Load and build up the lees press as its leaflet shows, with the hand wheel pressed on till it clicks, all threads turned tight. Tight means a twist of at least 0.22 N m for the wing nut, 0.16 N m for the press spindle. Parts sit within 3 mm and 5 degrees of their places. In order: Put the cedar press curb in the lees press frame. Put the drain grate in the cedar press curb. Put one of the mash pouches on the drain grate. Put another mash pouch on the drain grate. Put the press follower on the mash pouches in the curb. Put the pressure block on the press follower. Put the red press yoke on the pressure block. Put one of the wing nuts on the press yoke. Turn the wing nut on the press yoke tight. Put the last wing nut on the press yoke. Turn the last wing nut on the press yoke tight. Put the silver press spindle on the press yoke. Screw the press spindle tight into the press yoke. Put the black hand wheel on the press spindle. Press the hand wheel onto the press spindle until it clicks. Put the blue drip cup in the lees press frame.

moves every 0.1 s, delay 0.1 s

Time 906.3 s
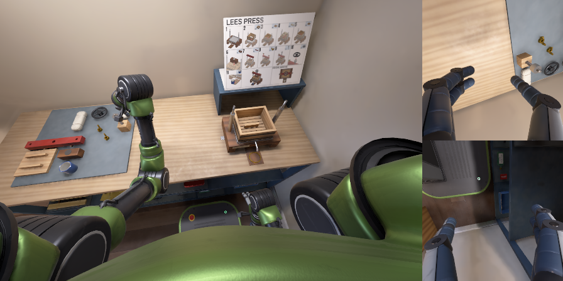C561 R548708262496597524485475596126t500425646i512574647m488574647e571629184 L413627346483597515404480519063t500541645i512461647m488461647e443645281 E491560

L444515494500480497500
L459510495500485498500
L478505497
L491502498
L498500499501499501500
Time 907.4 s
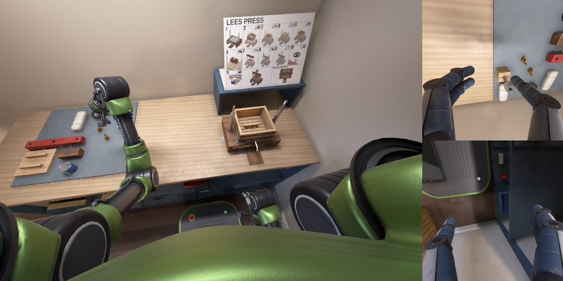C561 R549708262496597524485475596126t500425646i512574647m488574647e571629184 L393633344483598511401484495063t500541645i512461647m488461647e433644281 E491560

B500520500
B500531500
B500541499
B500549499
B500556499
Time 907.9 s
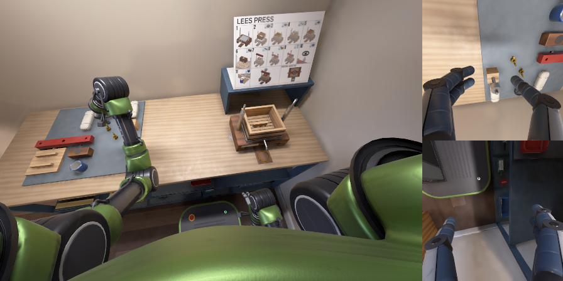C561 R548708262496597524485475596126t500425646i512574647m488574647e573629185 L392633344483598511402483495063t500541645i512461647m488461647e434644281 E491560

B500561500
B500564500
B500565499
B500565499
B500563499
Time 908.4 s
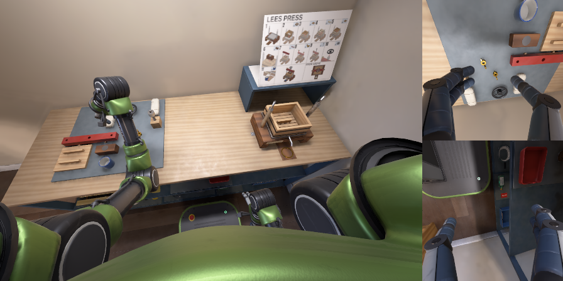C561 R549708262496597524485475596126t500425646i512574647m488574647e574629185 L393633344483598511401484495063t500541645i512461647m488461647e436644281 E491560

B500559499
B500554500
B500547500
B500538499
B500528499
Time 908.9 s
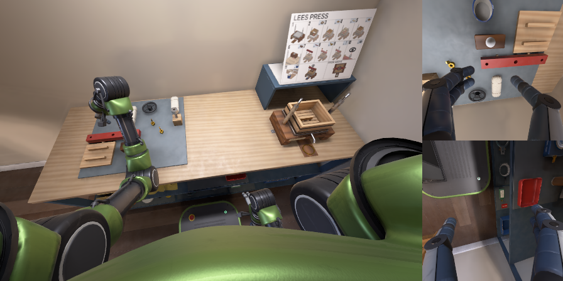C561 R549708262496597524484475596126t500425646i512574647m488574647e574629185 L394633344484598511401484495063t500541645i512461647m488461647e436644281 E492560

B500518500
B500508500
hold
hold
hold
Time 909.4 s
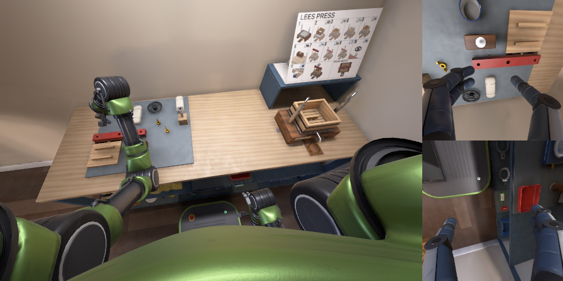C561 R549708262496597524485475596126t500425646i512574647m488574647e570629184 L393633344483598511401484495063t500541645i512461647m488461647e433644281 E491560

hold
hold
L496507512499499499500
L494515528498498497500
L490525546497497495500
